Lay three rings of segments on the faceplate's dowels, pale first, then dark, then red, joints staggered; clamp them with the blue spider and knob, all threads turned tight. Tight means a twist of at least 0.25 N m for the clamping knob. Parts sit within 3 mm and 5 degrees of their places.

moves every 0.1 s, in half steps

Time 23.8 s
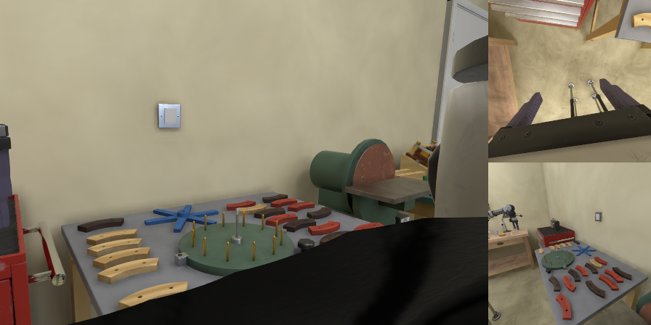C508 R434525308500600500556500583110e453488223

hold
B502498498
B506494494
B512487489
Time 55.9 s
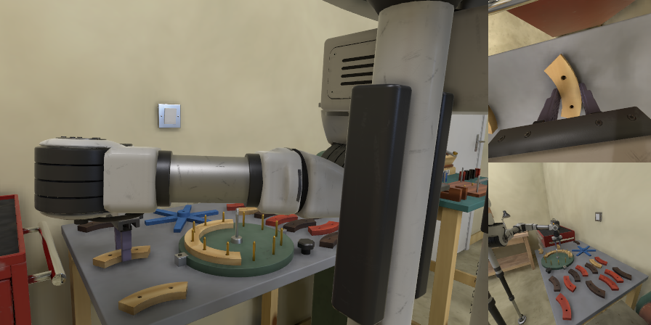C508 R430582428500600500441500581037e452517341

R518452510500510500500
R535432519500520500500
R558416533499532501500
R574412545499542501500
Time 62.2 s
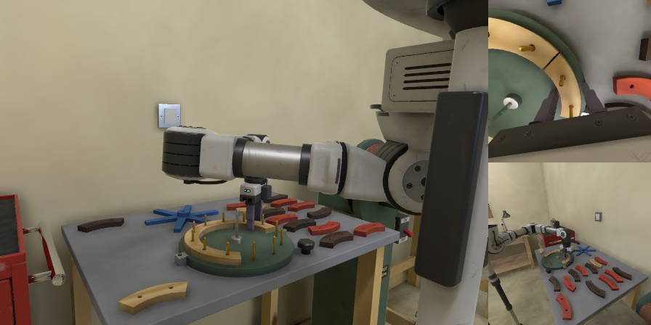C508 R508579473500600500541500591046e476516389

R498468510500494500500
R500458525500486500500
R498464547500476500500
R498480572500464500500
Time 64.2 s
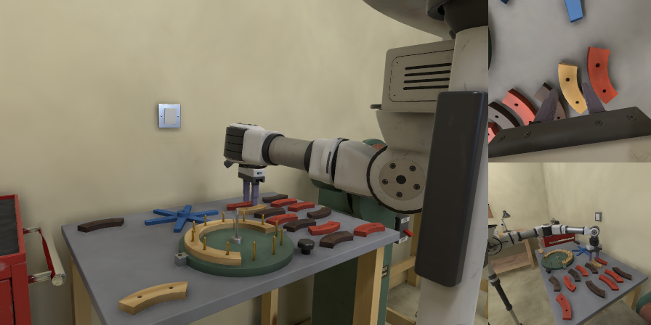C508 R506577525500600500453500588046e500515435

R501542499
R503536500
R500526500
hold
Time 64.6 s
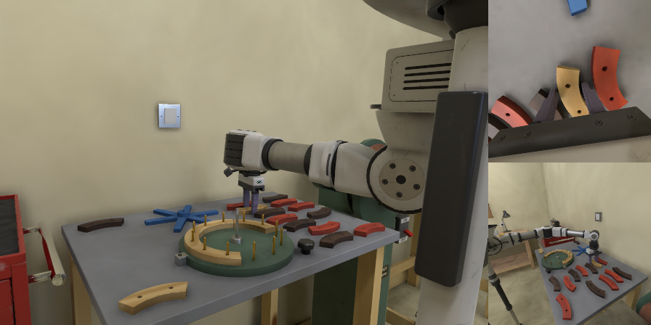C508 R506584525500600500453500588046e500519435

R500504500
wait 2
R500500500500500500460
R500500500500500500460
R500500500500500500460
hold
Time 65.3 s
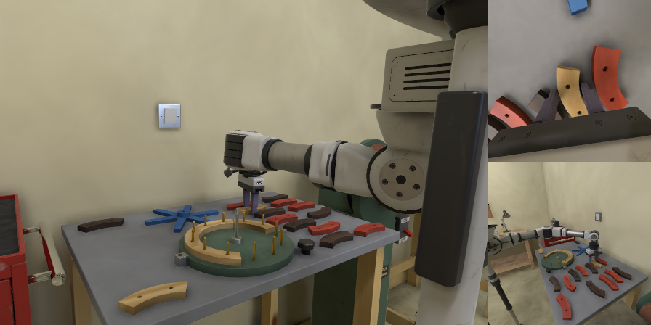C508 R506584525500600500453500588038e500519435

R500500500500500500462
hold
R500498500
R500486500
R500472497
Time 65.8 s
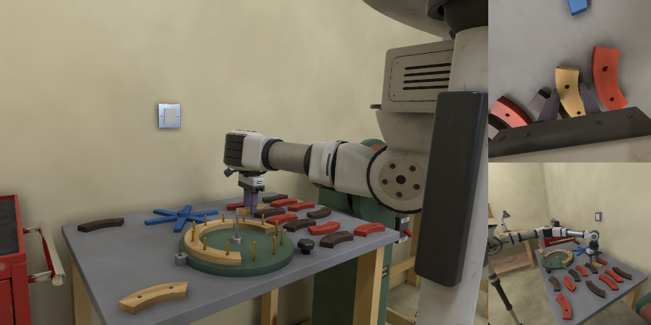C508 R506583525500600500453500588037e500519435

R499448484
R500426466
R502410442
R502408419
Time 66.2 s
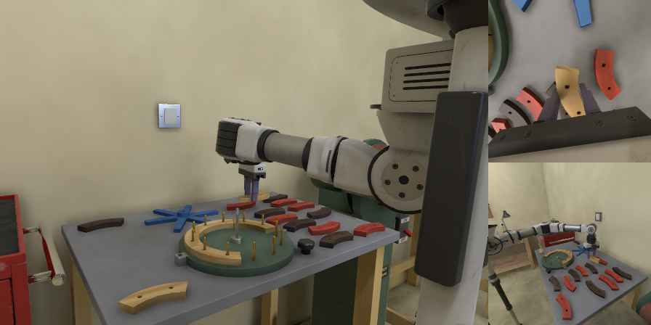C508 R507569518499600501453499588037e495511428

R503416397
R503432383e445466397
R504456376
R504478376
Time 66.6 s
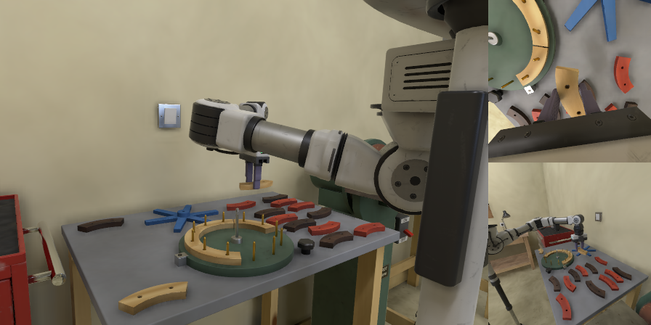C508 R507555495499600501453499588037e483503408

R504492376
R504498376
R504500376
R504502376
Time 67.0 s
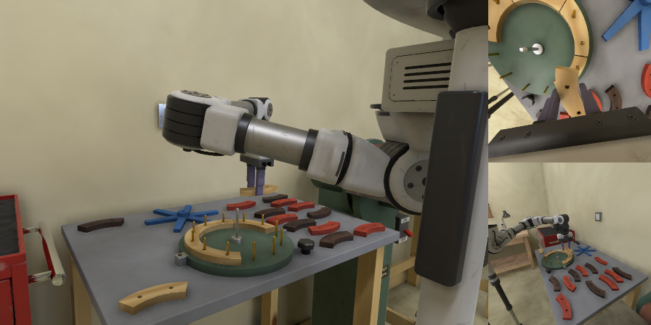C508 R508554468499600501453499588037e477501384

R506502377
R506502377
R506508377500498497500
R504520381
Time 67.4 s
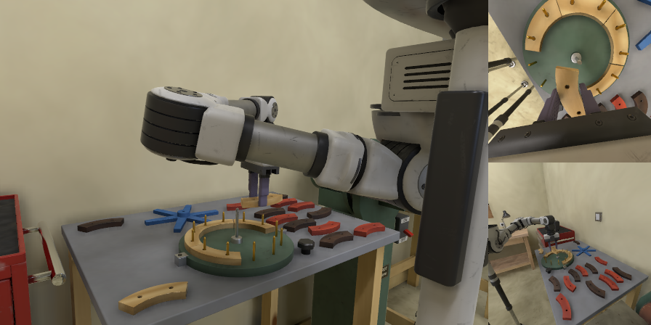C508 R509555442499600501453499588037e476502358

R503536397
R502546417
R502542442
R502528465
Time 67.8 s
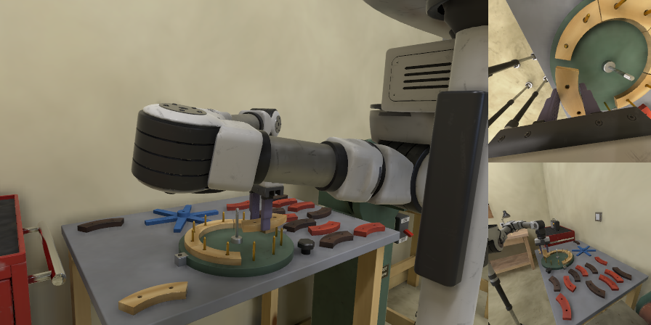C508 R510562425500600501452499588037e481509339

R502514484
hold
R500500500
hold
R500500500
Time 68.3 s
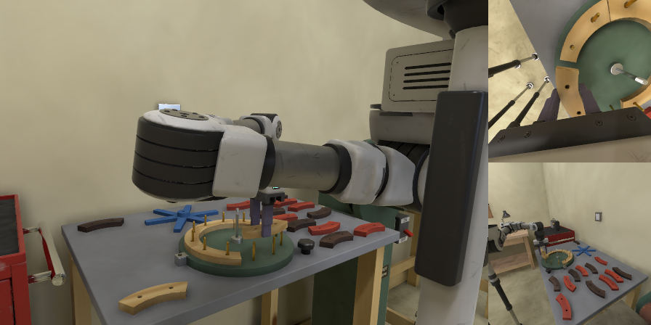C508 R510565422500600500452500588037e481510337

R499506499500502500500
R499510499
R499514499
R499516499
